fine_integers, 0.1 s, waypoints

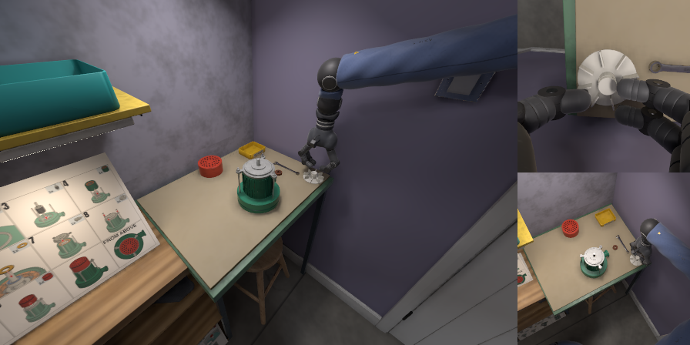R 769 -348 65, 0 0 -100, 78 63 0, 25, tips 0 -25 159, 15 22 160, -15 23 160. Base. Head -8 36. Camera 143 -19 537, 80 -12 -60, -15 -99 0
76879,-34771,6499,-13563,-28335,83,2458,0,-2454,15883,1517,2212,16015,-1517,2297,16004,0,0,0,-1467,6325

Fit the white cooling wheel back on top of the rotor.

76879,-34739,6502,-13578,-28361,89,2448,0,-2385,15883,1517,2173,15912,-1517,2310,15996,30,-26,3,-1451,6319
